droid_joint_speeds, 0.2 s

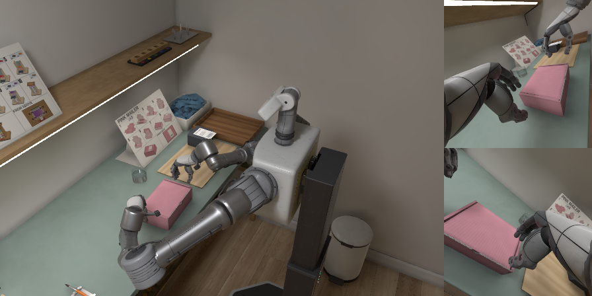R joints 32 28 -55 128 7 -100 66, 536 -67 975, 7 1 -100, 100 7 7, 47, tips 13 18 134, 25 81 135, 7 81 136, -11 83 131. L joints 42 74 -73 106 -43 9 125, 557 196 974, 8 -41 -91, -71 62 -34, 56, tips 13 -14 134, 25 -87 135, 7 -87 135, -12 -88 131. Torso joints 811. Base. Camera -267 1144 2171, 36 -73 -58, -89 -46 2

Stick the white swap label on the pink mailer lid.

[-0.45, 0.63, 0.13, 0.32, -0.42, 0.64, -0.06, 0.68, 0.003, 0.029, 0.000, 0.000, -0.011, 0.000, 0.000, -0.011, 0.000, 0.000, -0.017, 0.000, -0.02, 0.00, 0.02, -0.01, 0.00, 0.01, -0.01, 0.45, 0.000, 0.000, 0.000, 0.000, 0.000, 0.000, 0.000, 0.000, 0.000, 0.000, 0.000, 0.000, 0.003, 0.000, 0.000, 0.00]
